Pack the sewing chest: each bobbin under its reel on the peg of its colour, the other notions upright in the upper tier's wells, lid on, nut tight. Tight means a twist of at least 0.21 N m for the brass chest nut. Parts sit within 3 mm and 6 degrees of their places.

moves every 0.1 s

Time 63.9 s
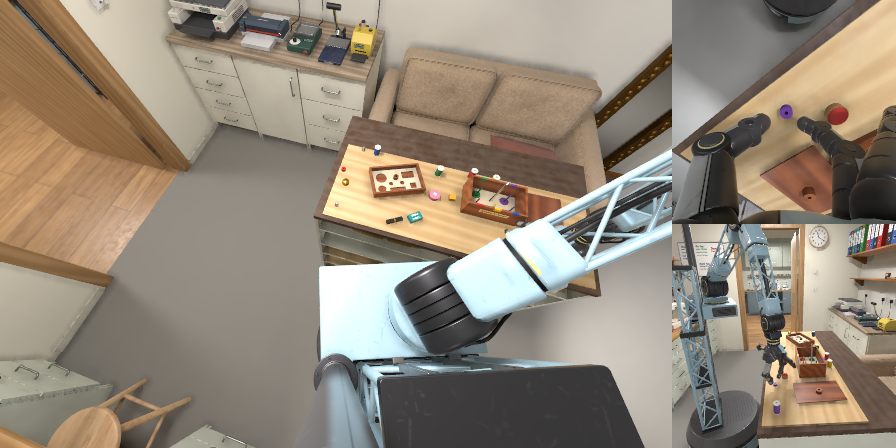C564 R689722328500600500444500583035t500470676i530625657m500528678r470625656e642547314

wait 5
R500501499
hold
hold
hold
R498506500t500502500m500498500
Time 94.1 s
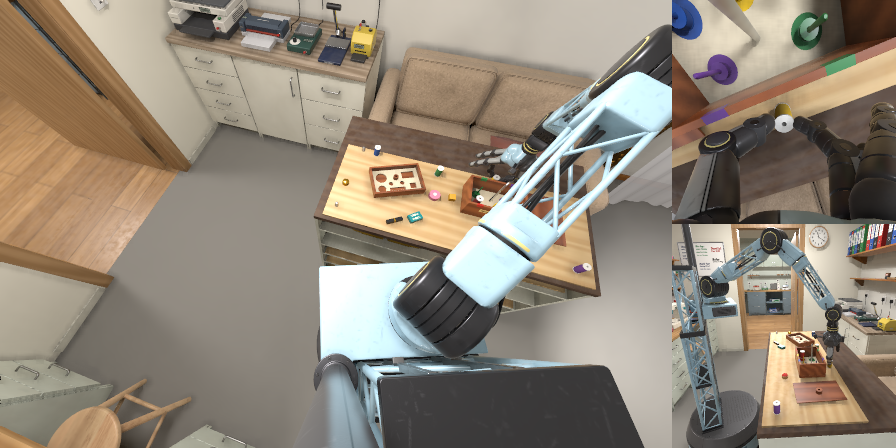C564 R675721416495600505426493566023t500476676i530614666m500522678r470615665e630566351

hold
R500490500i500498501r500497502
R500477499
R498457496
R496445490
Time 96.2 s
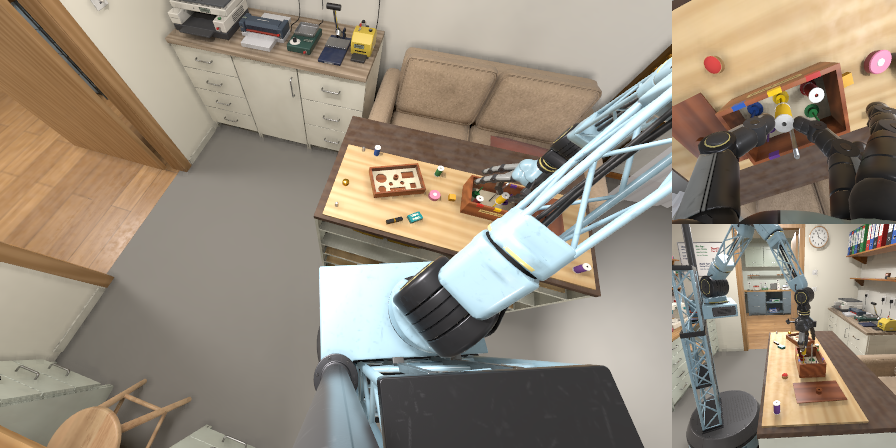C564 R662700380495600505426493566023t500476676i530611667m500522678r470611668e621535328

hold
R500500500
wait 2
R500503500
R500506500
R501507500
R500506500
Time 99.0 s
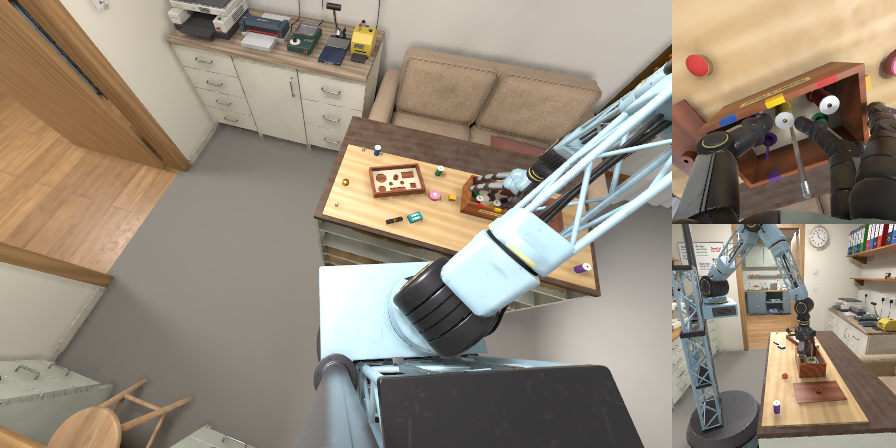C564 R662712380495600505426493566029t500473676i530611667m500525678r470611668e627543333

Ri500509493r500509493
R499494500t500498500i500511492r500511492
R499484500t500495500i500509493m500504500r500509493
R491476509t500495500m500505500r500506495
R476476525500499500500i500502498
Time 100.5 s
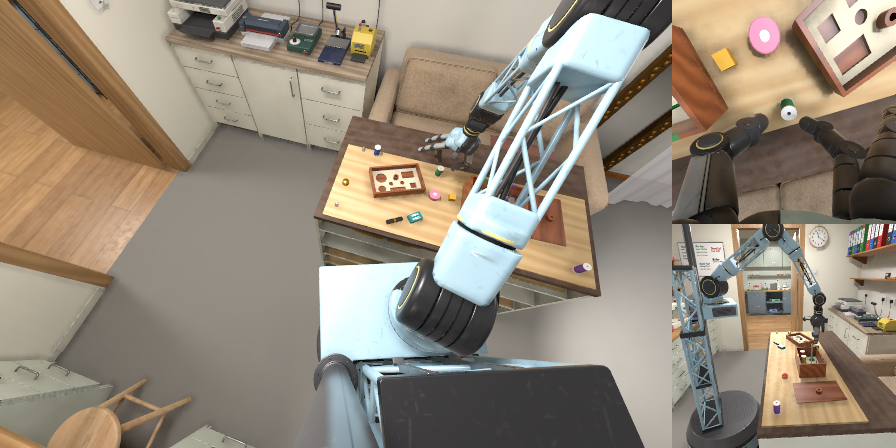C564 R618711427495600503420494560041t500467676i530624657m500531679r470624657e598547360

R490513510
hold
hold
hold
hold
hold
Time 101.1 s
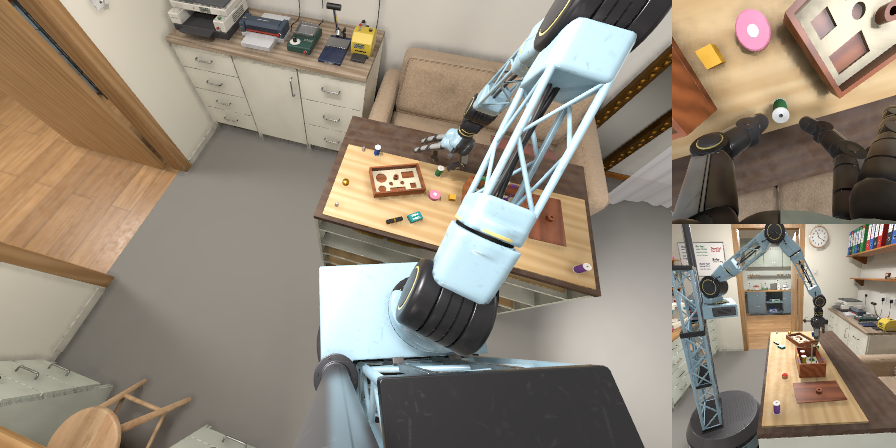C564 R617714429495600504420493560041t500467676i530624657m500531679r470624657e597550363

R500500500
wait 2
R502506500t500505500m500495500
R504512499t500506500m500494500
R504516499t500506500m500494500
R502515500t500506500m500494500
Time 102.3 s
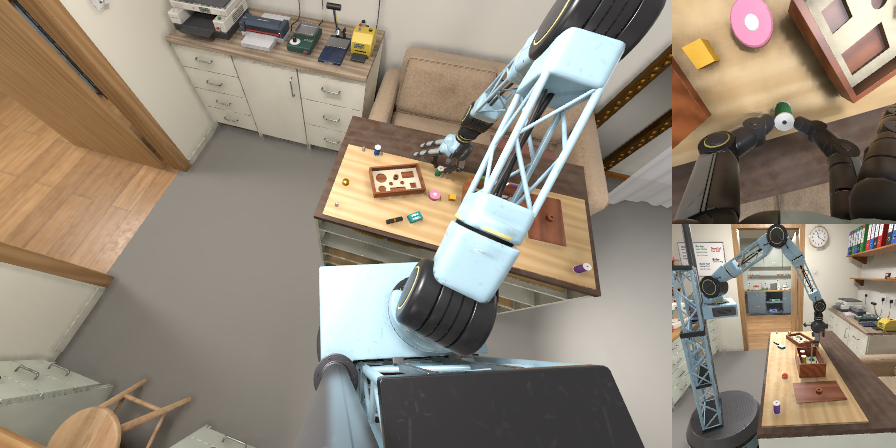C564 R618721429495600504420493560024t500475676i530623658m500523678r470623658e599555366

Rt500504499i500493506m500493498r500493506
Rr500492506
Ri500495504r500493505
Rr500494505
hold
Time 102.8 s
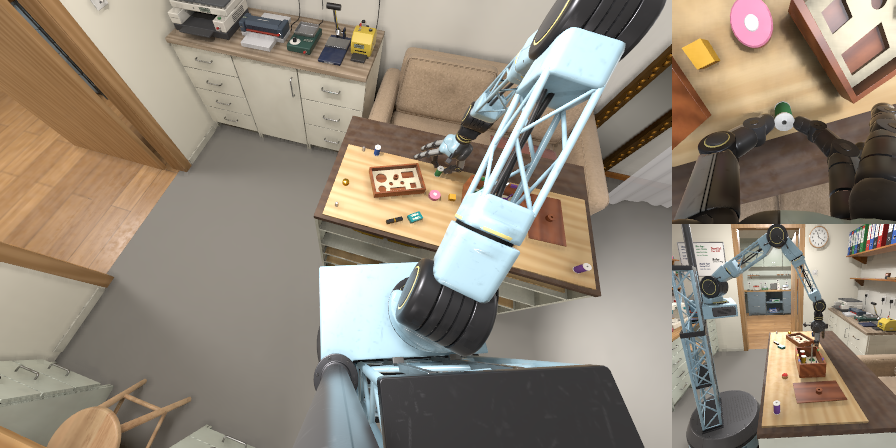C564 R618721429495600504420493560023t500476676i530616665m500522678r470614666e599555366

hold
R501490499500499500500i500499501r500499500
R504479497500497500500r500501499
R515465488500491500500
R527458478500483500500i500502499r500499501e514471469
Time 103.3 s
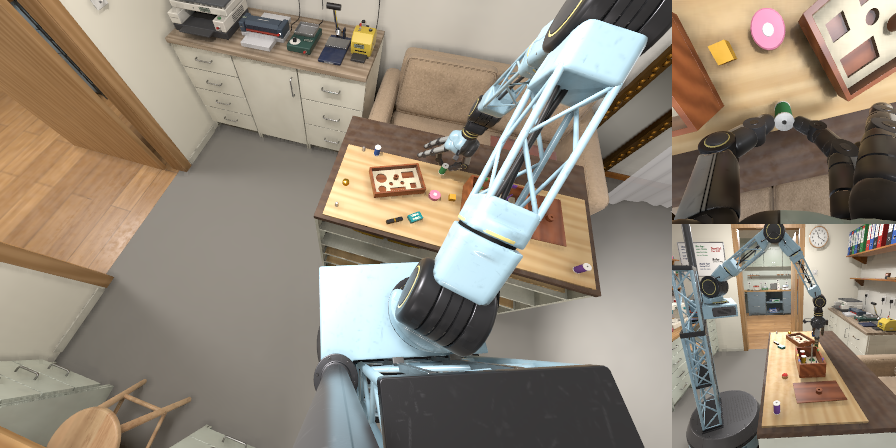C564 R622712425495600504415493553023t500476676i530615666m500522678r470613666e601549361

R538458470499477500500e522472462
R541463467499474500500e527477460
R544469465499472500500r500500499e531483459
R546475463500471501500e531487460
R546487462500471501500r500500499e533495465
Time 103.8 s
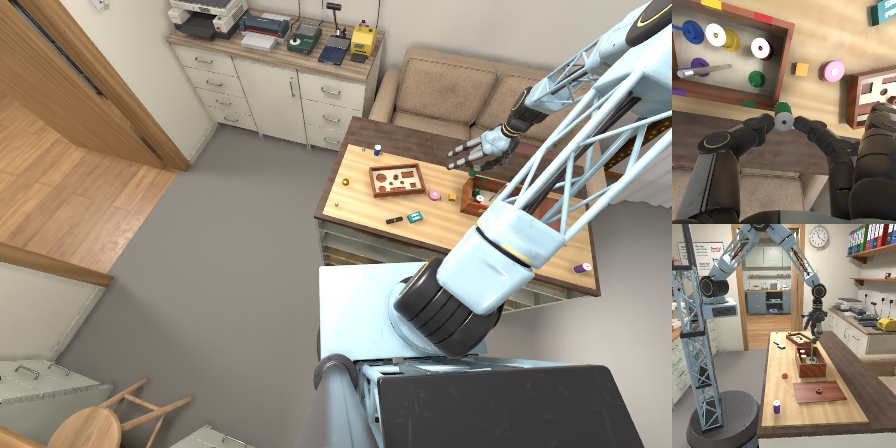C564 R642695408493600501401493508023t500476676i530615665m500522678r470611667e613538341

R543499465499473501500e533503472
R529510478499481500500
R514515490500491500500
R502512498
hold
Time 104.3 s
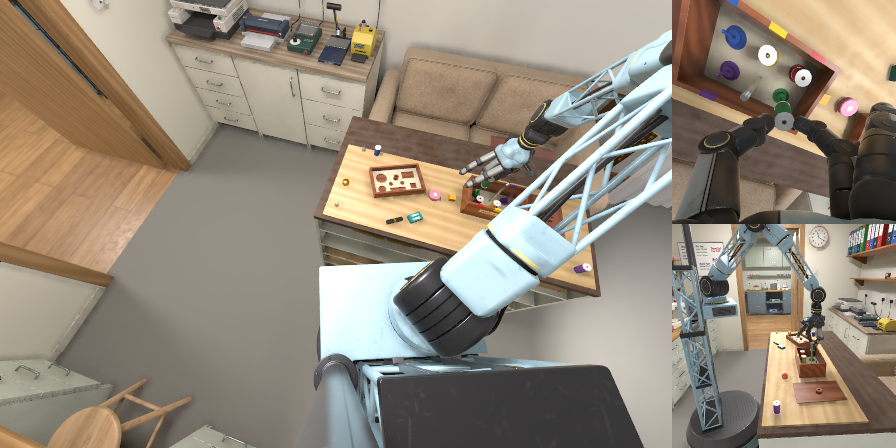C564 R653700400493600499401493485023t500476676i530615665m500522678r470611667e624541334

hold
R500500500
R500500500
hold
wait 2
R500503500
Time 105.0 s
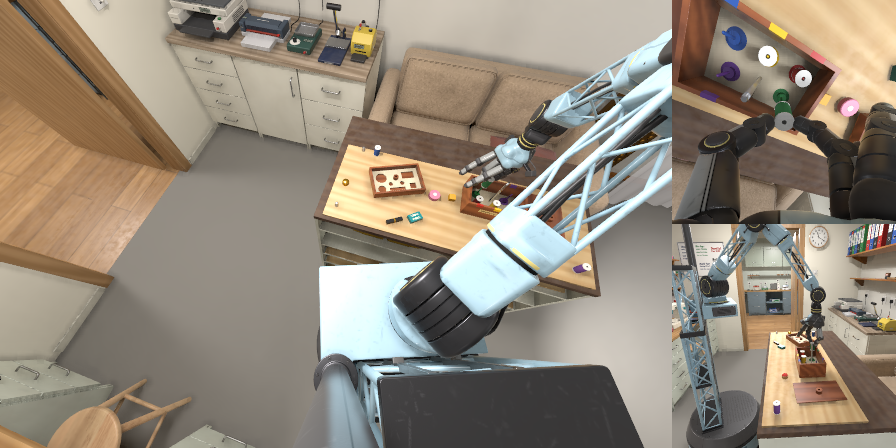C564 R653700400493600499401493486023t500476676i530615665m500522678r470611667e624541334

R500507500
R500508500
R500506500
R500505500
R500506500
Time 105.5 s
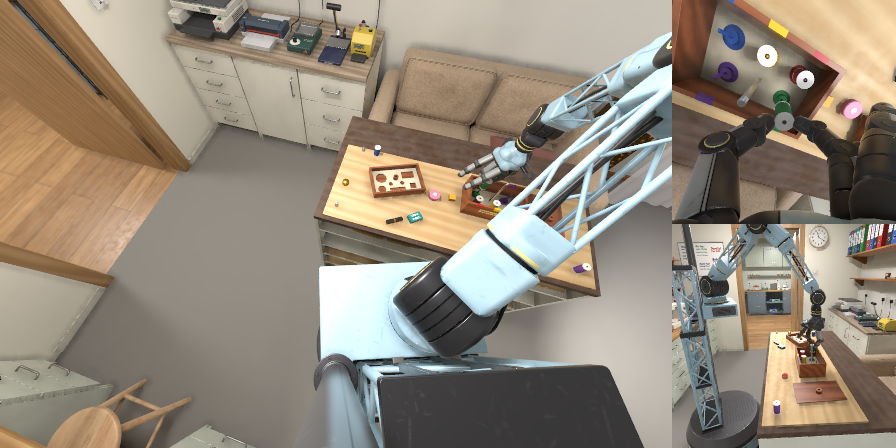C564 R653703400493600499401493486023t500476676i530615665m500522678r470611667e625543336

R500510500
R500514500
R499520500
R500522500
R500516500
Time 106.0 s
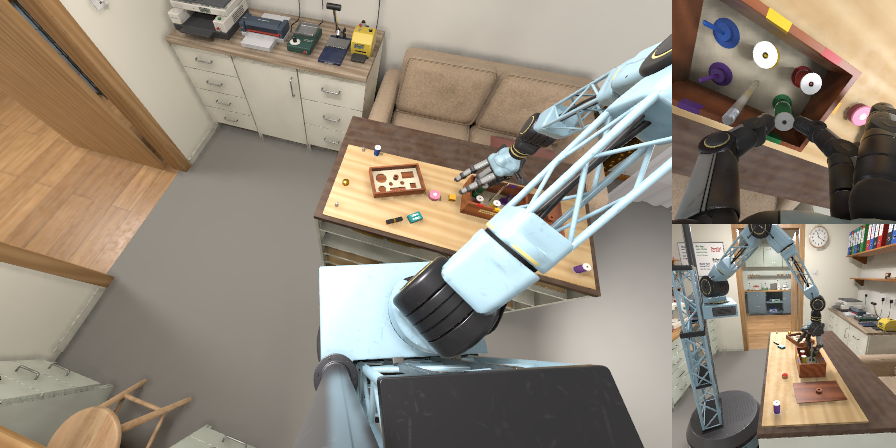C564 R653712400493600499401493486023t500476676i530615665m500522678r470611667e627548338

R500508500
hold
hold
hold
Rt500502499i500501499m500497499
R500499500t500499500i500501500m500499500
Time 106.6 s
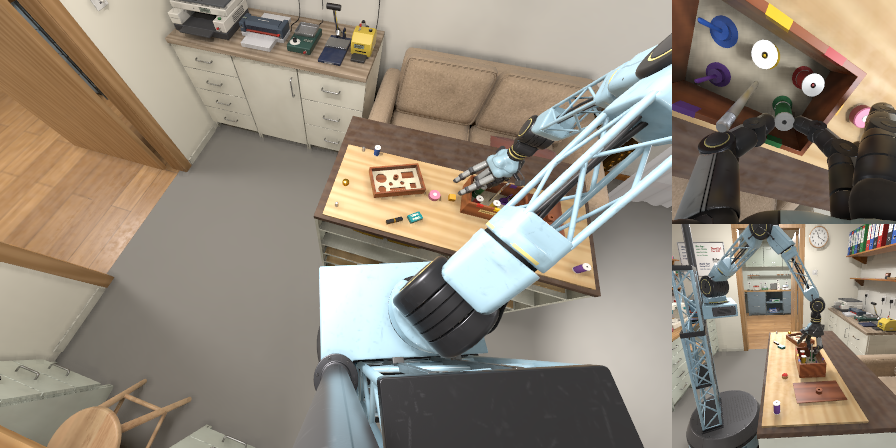C564 R653713400493600499401493486024t500476676i530614666m500522678r470611667e628550339

R500498500m500501500
R500497500t500499500i500501499
Rt500499500m500501500
Rt500498500i500499501m500501500
Rt500497500m500503500
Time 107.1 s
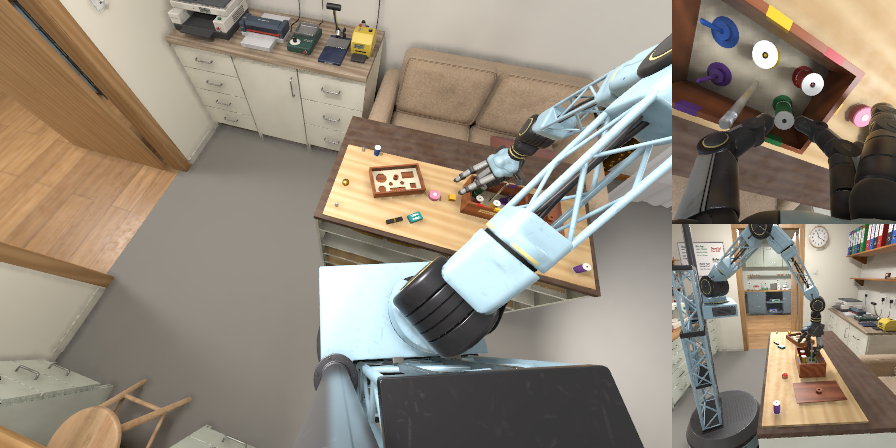C564 R653712400493600499401493486027t500474676i530615665m500524679r470611667e627549339

Ri500501499r500502499
Rt500499500i500506496m500501500r500508495
R500494500t500499499i500508493m500501499r500509494
R500484500t500496499i500507494m500504499r500509493
R501467498t500494500i500504496m500506500r500507494
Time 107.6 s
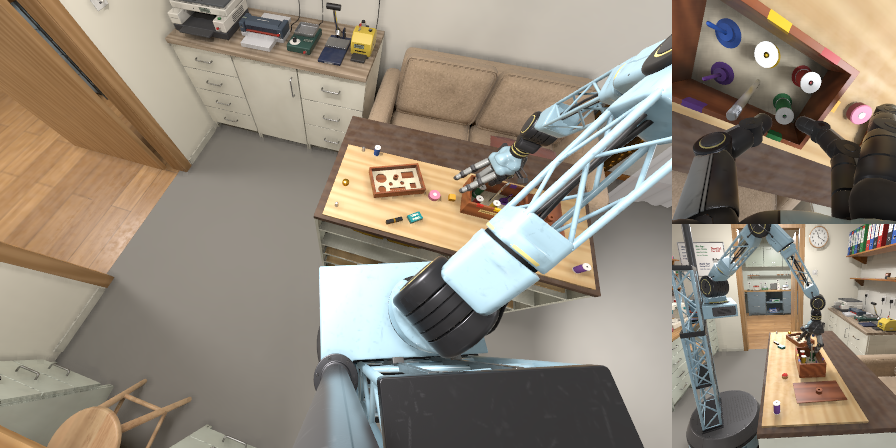C564 R653708400493600500401493486034t500470676i530619662m500528678r470620661e627547338

R504451494499502500500t500495500m500505500
R512442487499504500500
R521445477500507500500r500502499
R531456466500511500500
R538470458499514501500
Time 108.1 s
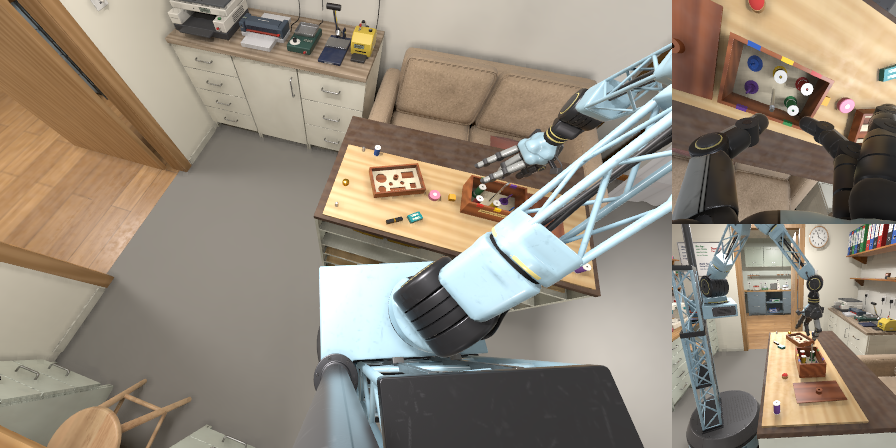C564 R662683390494600500400494498042t500466676i530619662m500532678r470625657e621532324

R543484455499515501500
R545496453500516500500
R546504452500516500500
R545510452500516500500
R544514453500516500500
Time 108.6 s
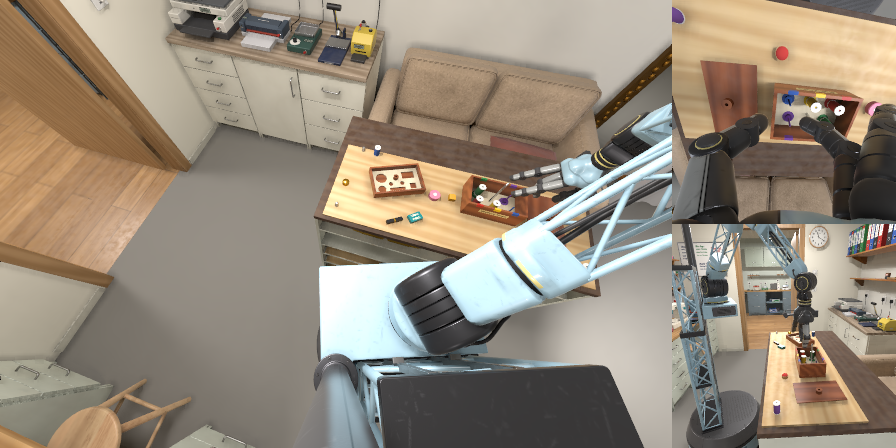C564 R685683366494600502403493525042t500466676i530619662m500532678r470625657e628531311

R543518453500515500500e519512486
R543520453499515499500e520515487
R543522454499515499500e523518487
R542524455500515499500e525520485
R542526456500514500500
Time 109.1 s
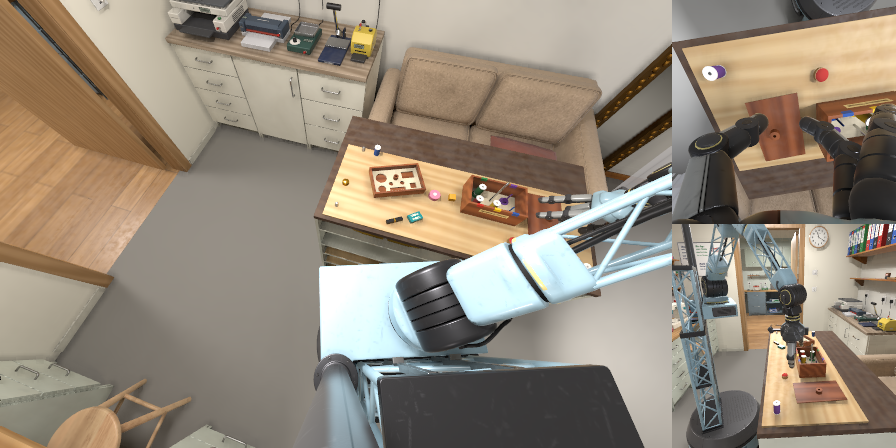C564 R706694342494600503413493550042t500466676i530619662m500532678r470625657e639539303

R541528456500514500500
R541529457500515499500
R539531458500514499500
R537531460500513499500
R531528467500511500500
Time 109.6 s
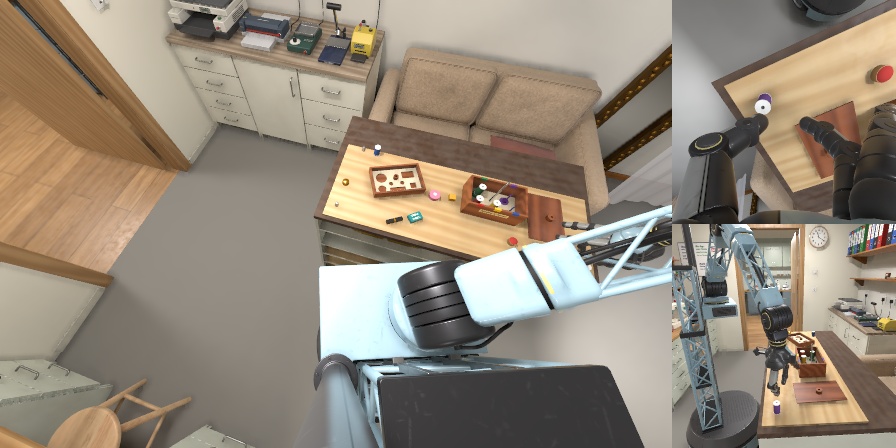C564 R726709321494600504428493569042t500466676i530619662m500532678r470625657e653553294

R522521477500508499500
R511512488
R503505496500501499500
hold
hold
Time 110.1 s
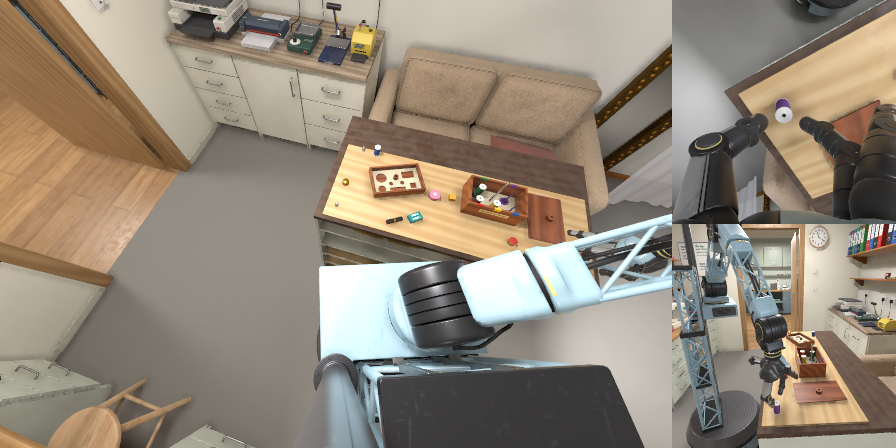C564 R730714317495600505432493573042t500466676i530619662m500532678r470625657e658560292

hold
hold
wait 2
R500506501t500503500i500505495m500496500
R500512501t500505500m500495500
R500516501m500495500
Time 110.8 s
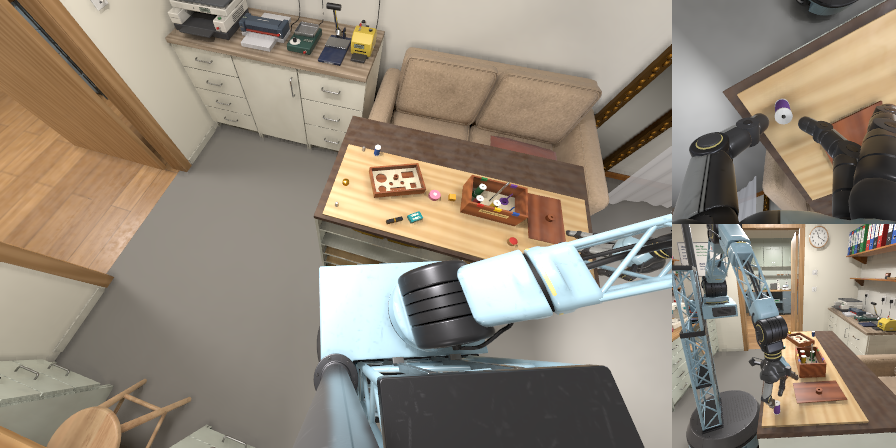C564 R730716317495600505432493573038t500468676i530619662m500529678r470625657e659561292

R500514500t500505500m500495500
R499511500t500505500m500495500
R500506500t500505500m500495500
R500503500t500505500m500495500
Rt500501500m500499500
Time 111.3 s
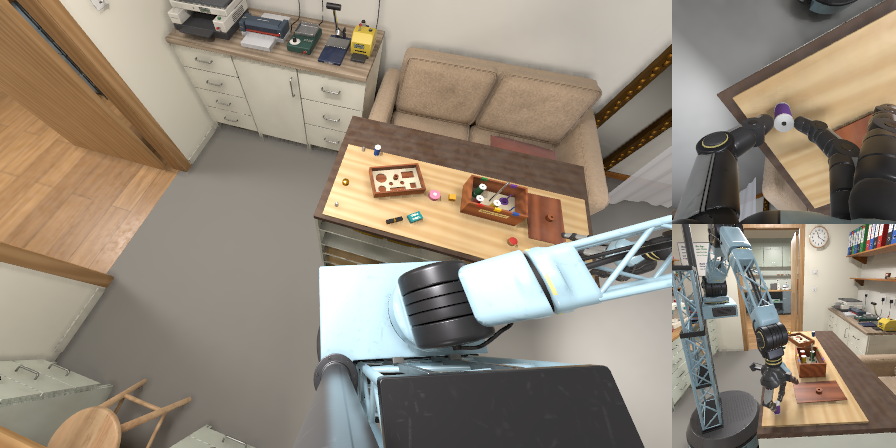C564 R730721317495600505432493573025t500475676i530619662m500523679r470625657e660564292

Rt500502499i500504496m500495498r500498501
Ri500502499r500496504
Rt500503499i500500499m500494498r500493506
Ri500499500m500495499r500492506
Ri500497503r500494505
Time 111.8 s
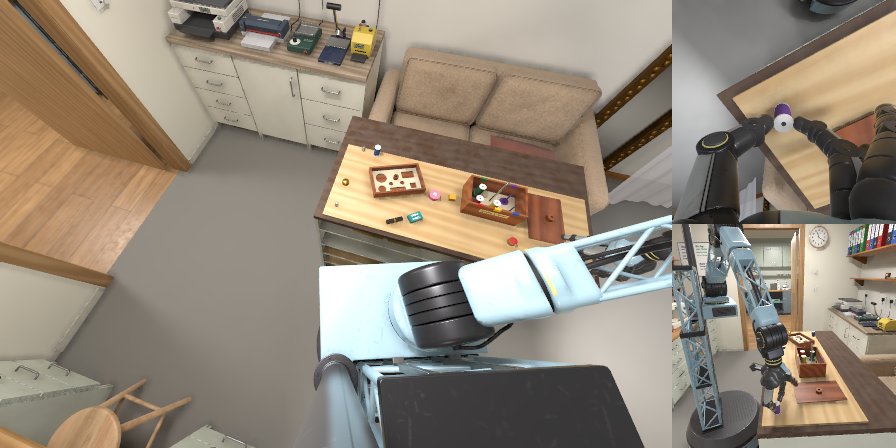C564 R730721317495600505432493573024t500475676i530618662m500522678r470616664e660564292

Ri500494505r500495504
Ri500493505r500495503
Ri500496502r500498502
Ri500498501r500499501
R499494501i500499501r500498501
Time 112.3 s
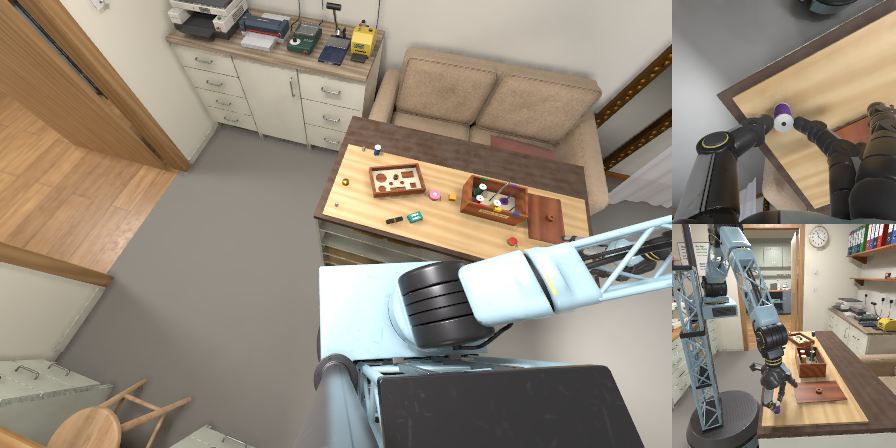C564 R730721317495600505432493573024t500475676i530612667m500522678r470614666e660564292

R498485503r500502498
R492475513
R480469528
R471469542
R466472549500500500500
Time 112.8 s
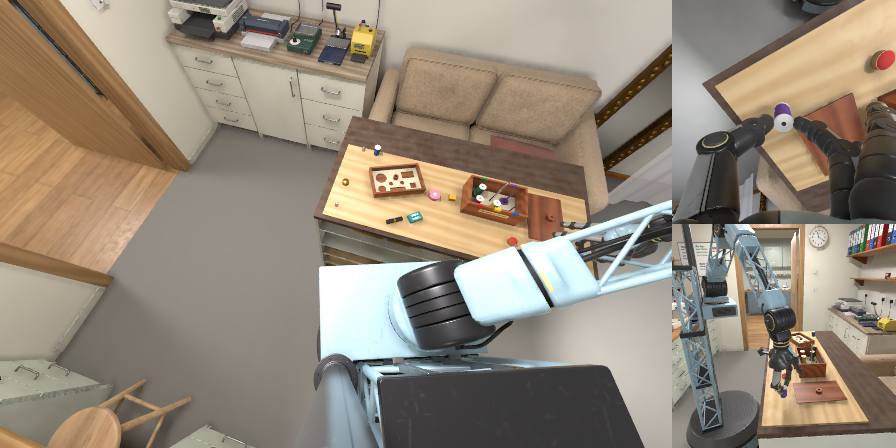C564 R722708329496600505432493573024t500475676i530611668m500522678r470610669e653554297

R465476550
R465479550e475479530
R465481551
R464482552
R464484552
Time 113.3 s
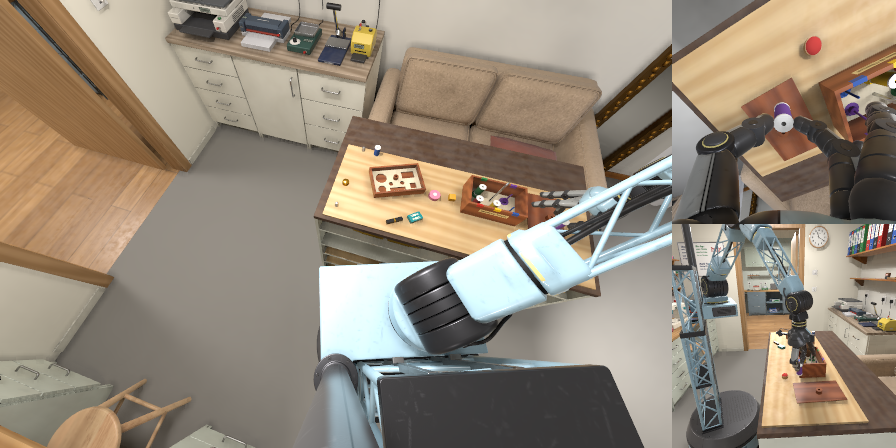C564 R704698355496600505432493573024t500475676i530611668m500522678r470611668e641544311

R464486552
R463489553
R463492553
R464497552
R466504550
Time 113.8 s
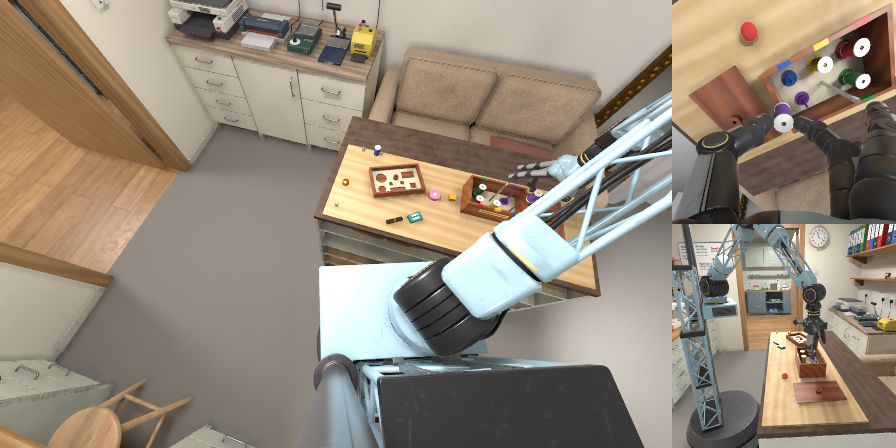C564 R686694382495600505432493573024t500475676i530611668m500522678r470611668e630540325

R472511540
R483515524
R493513509
R499507502
R500501501
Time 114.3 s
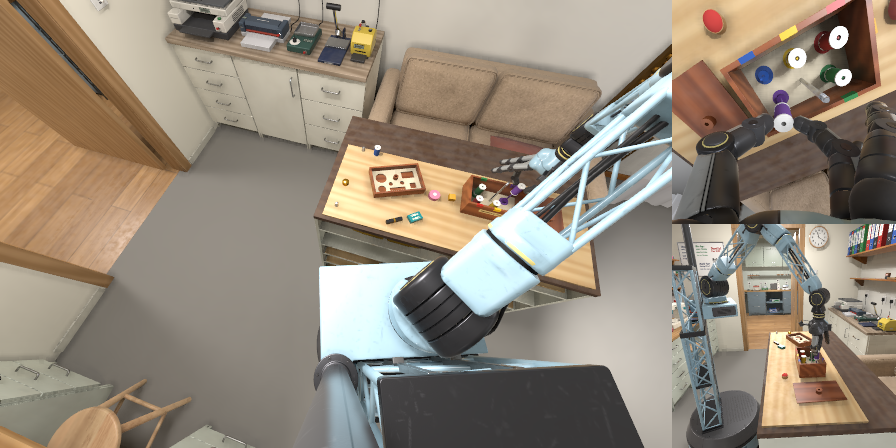C564 R680700391495600505432493573024t500475676i530611668m500522678r470611668e627544334

hold
hold
hold
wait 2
R500503499
R501506499
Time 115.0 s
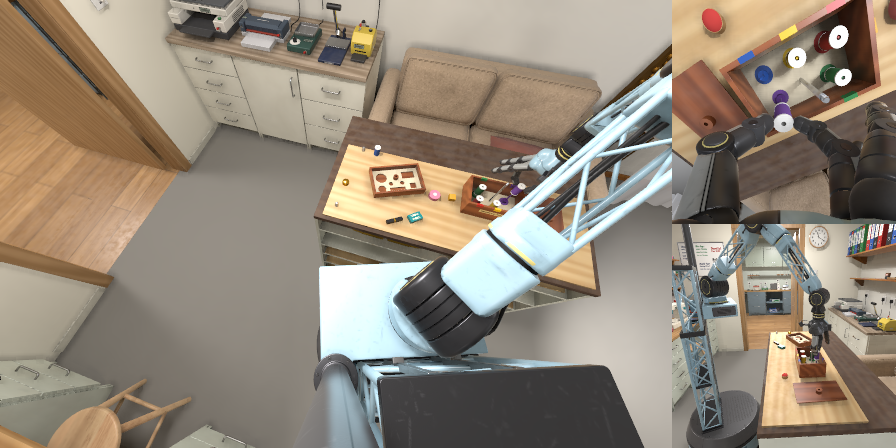C564 R680700391495600505432493573024t500475676i530611668m500522678r470611668e628544333

R501507499
R500506500
R499506500
R499507500
R500510500
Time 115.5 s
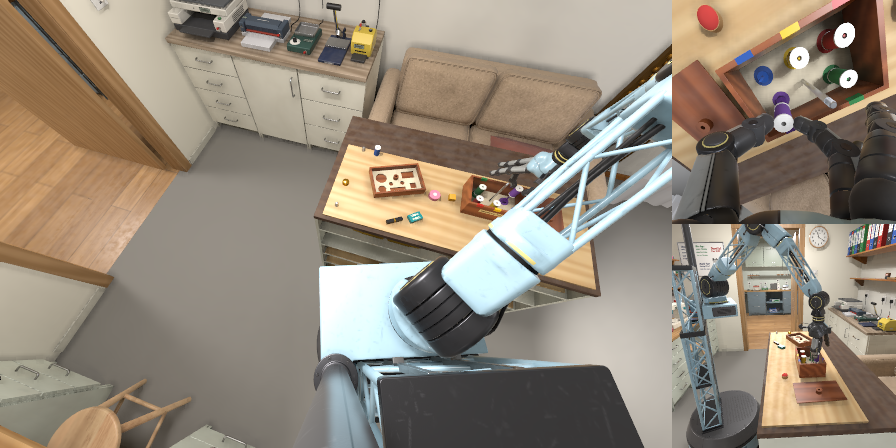C564 R680704390495600505432493573024t500475676i530611668m500522678r470611668e629546334

R500514500
R500519500
R500522500
R500517500
R500508500
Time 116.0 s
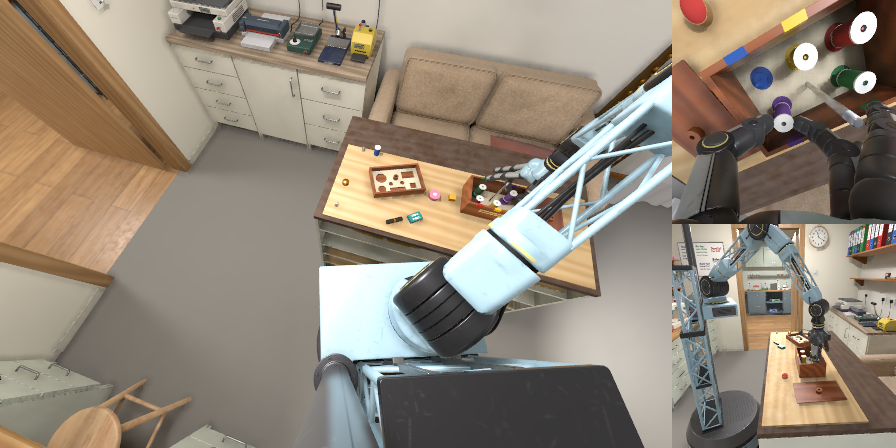C564 R680713391495600505432493573024t500475676i530611668m500522678r470611668e632552337

R500502499
hold
hold
R500500500
hold
